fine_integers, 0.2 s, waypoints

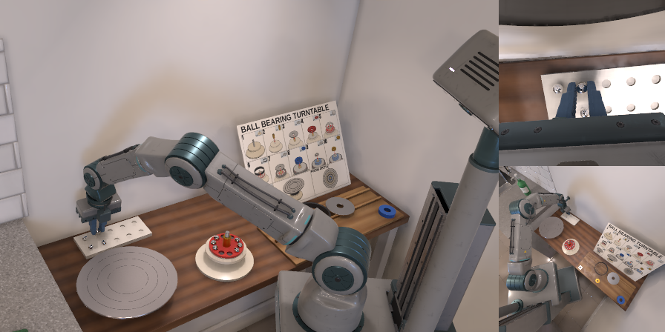R 671 -323 37, 13 -17 -98, -80 -60 0, 15. Base. Camera 326 865 1060, -4 -84 -54, -99 -2 10
67057,-32254,3736,27084,-13592,2980,1492,0,0,0

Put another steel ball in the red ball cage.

65433,-31882,7672,27221,-13361,2917,1292,-9,0,-3
